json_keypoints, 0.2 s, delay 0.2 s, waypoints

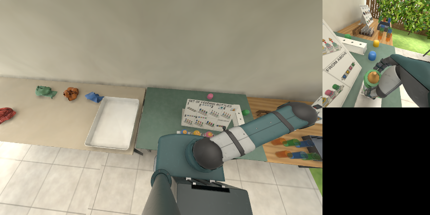R 255 -315 134, 47 6 -88, -19 -97 -17, 59, tips 15 10 124, 24 84 125, 7 84 125. Base. Camera 4 178 1037, 46 4 -88, 9 -100 0
{"arm": {"points": [197.8, -322.1, 239.4, 262.2, -276.4, 140.7, 247.0, -352.7, 127.1], "thumb": [14.7, 10.1, 124.5], "index": [24.2, 84.0, 125.3], "middle": [6.7, 84.1, 124.8]}, "base": [0.0, 0.0, 0.000]}

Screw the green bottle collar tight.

{"arm": {"points": [261.7, -336.4, 256.1, 242.3, -280.7, 144.4, 275.2, -351.7, 131.4], "thumb": [14.8, 9.8, 124.5], "index": [24.2, 83.6, 125.3], "middle": [6.5, 84.2, 124.8]}, "base": [0.2, 0.0, 0.000]}
